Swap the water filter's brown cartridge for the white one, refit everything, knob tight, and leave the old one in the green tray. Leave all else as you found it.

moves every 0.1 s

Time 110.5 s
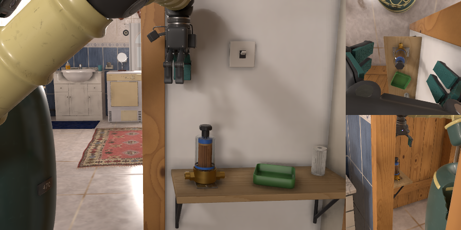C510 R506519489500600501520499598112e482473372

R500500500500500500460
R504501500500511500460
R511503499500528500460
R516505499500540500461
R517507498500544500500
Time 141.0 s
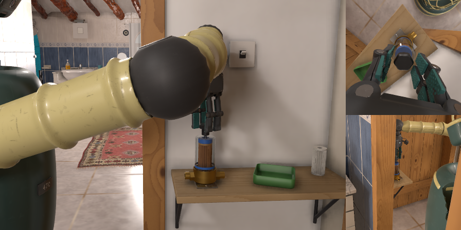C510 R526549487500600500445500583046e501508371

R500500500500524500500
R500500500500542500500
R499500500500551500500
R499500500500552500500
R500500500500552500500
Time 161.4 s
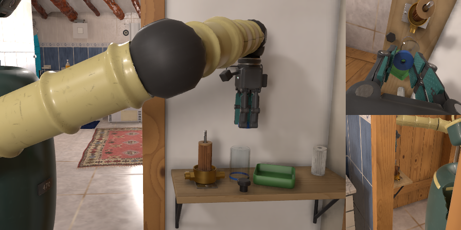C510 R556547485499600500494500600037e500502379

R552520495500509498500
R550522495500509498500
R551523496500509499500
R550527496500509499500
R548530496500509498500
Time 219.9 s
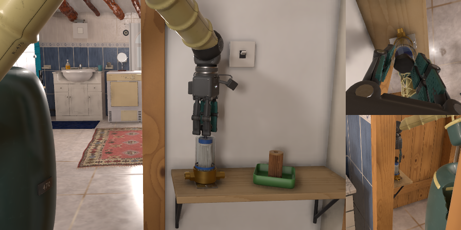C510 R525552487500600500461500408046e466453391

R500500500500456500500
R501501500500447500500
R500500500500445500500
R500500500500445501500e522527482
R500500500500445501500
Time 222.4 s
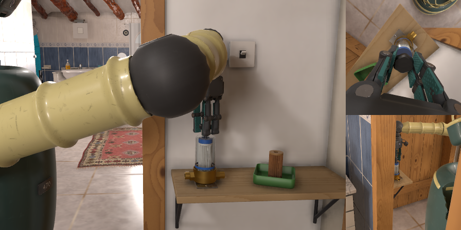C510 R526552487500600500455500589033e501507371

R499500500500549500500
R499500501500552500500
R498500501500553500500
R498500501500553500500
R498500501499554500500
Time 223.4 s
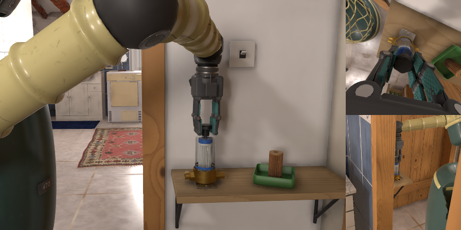C510 R525552487499600500600501506032e489482373

R499500502499556499500
R499500503500555499500
R500500502500555499500
R500501502499556499500
R500501502499556499500
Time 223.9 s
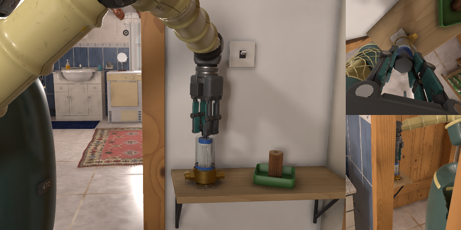C510 R525552487499600501555501417032e480468379

R500501502499555499500
R500501502499555499500
R500501501499556500500
R500501501499545500500
R500501501499523500500
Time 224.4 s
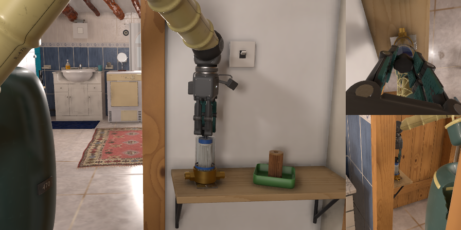C510 R525552487500600501462501408032e468454389

hold
R500501500499501500500
hold
hold
R500501500499499500514
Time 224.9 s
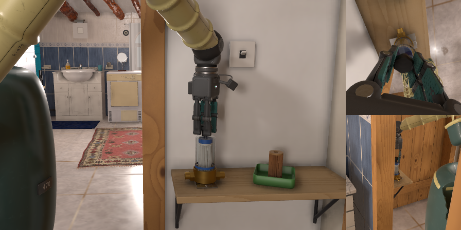C510 R525552487500600501456501410032e467453390

hold
R500501500499498500500
R500500501499493500500
R500499501500475500500e509510492
R500499500500455500500
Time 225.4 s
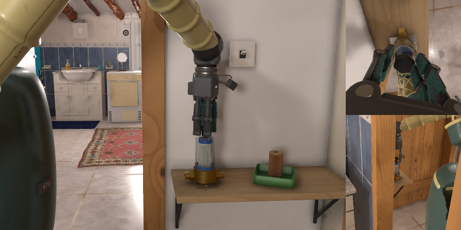C510 R525552488500600500473500404046e469455389

R500500499500446500500
R501500500500446500500
R500500501500445500500
R500500501500445501500
R500501500500446501500
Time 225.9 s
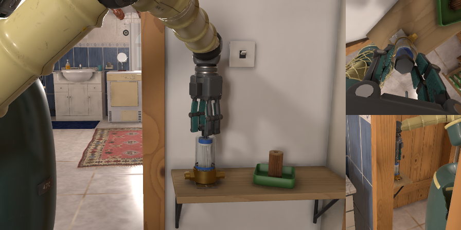C510 R525552487500600500569500428046e482471378

R501501500500446500500
R500500500500445500500
R500500500500445501500
R500500500500445501500
R500500501500445500500
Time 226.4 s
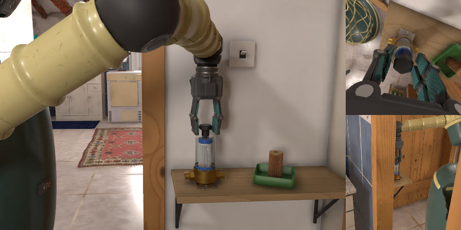C510 R525552487500600500599500512046e491486373

R500500501500445500500
R500500500500446500500
R500501500500447500500
R500500500500447500500
R500500501499448500500
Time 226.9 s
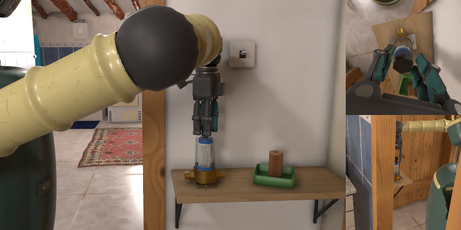C510 R525552487500600500541500591046e497499371

R500500501499448500500
R500500501500448500500
R500501500500448501460
R500501500500464500460
R499500500500486500460
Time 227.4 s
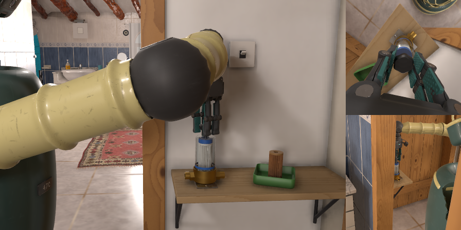C510 R526552487500600500446500584033e501509371

R499500500499499500490
R499500500499503500490
R499500501500519500490
R499500500500539500500
R499500501500549500500
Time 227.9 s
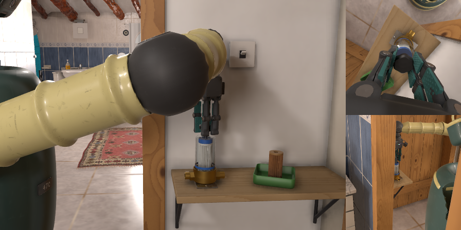C510 R526552487500600500471500596033e500506371

R499500501500552500500
R499500501500553500500
R499500501500553500500
R499500501500553499500
R499500502499554499500
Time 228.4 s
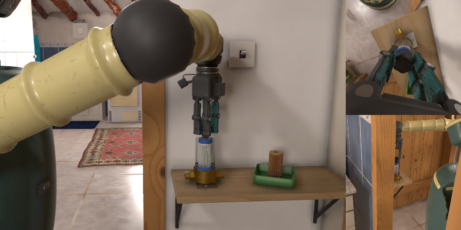C510 R526552487500600500556500583033e495494371

R499500502500555500500
R499500502500555500500
R499500502500555500500
R499500502500555499500
R499500502500555499500
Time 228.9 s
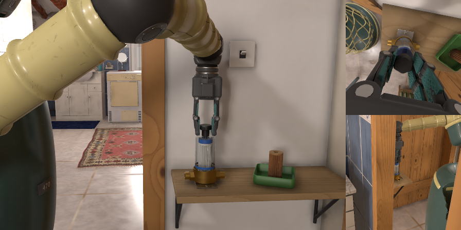C510 R525552487500600500599500485032e488480374

R499500502500556499500
R500500502499555499500
R500501502499555500500
R500501502499555500500
R500501502499556499500
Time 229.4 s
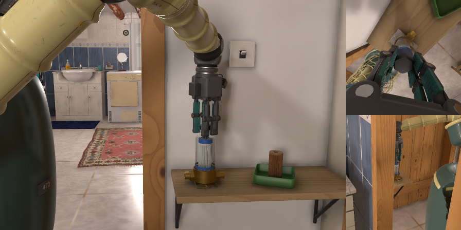C510 R525552487499600501537501407032e478466381

R500501502499555499500
R500501501499555499500
R500501501499545499500
R500501501499523500500
hold
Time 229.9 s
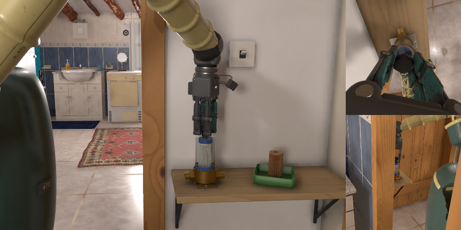C510 R525552487500600501457501410032e468454389

hold
R500500500500500500500
hold
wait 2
R500500500499499500515
R500501500499499500513
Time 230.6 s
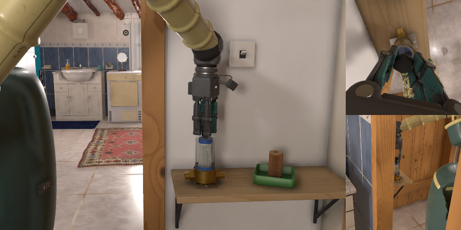C510 R525552487500600501457501410039e468454389

R500501501499498500500
R500500501500493500500
R500499500500475500500
R500500499500456500500
R501501499500447501500
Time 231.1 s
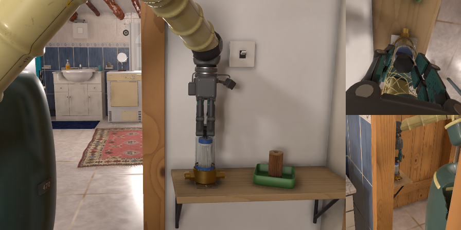C510 R525552487500600500502500400046e473460385

R500500500500445501500
R500500501500445500500
R500500500500445500500
R500501500500445500500
R500500500500446500500e516525490
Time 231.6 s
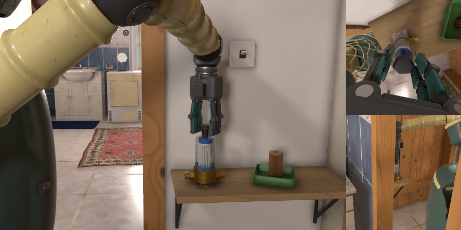C510 R525552487500600500588500452046e485476376

R500500500500446501500
R500500501500445501500
R500501501500445500500
R500500500500446500500
R500500500499447500500
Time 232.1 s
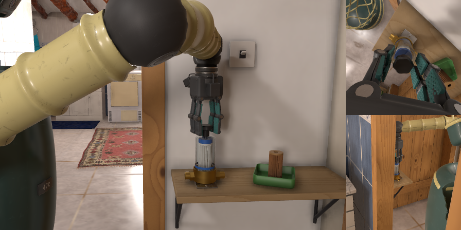C510 R525552487500600500586500551046e493490372

R500501500500448500500
R500501501500448501500
R500500500500447500500
R500500501500447500500
R500500501500448500500
